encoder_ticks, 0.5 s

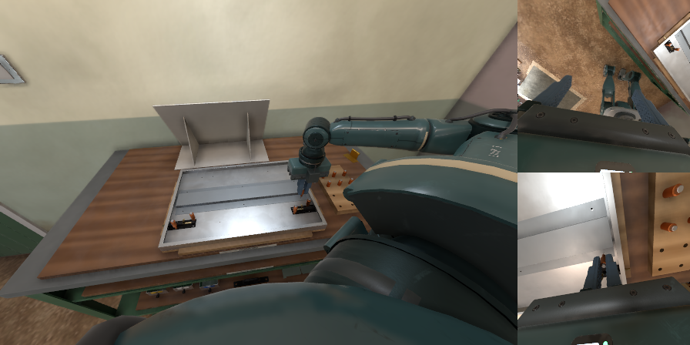R joints 86 96 -97 127 84 -81 62, 301 -405 66, 0 0 -100, -51 -86 0, 10. L joints 150 55 -113 110 -49 105 -126, 333 249 372, 0 0 -100, 0 -100 0, 110. Torso joints 391. Base. Head -39 42. Camera 94 -53 486, 58 -47 -67, -63 -78 0
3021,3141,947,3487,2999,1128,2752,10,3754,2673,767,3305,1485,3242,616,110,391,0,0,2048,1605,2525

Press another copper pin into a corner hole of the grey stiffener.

2998,3136,929,3476,2984,1162,2743,0,3754,2670,767,3303,1486,3242,617,110,391,0,0,2048,1606,2523
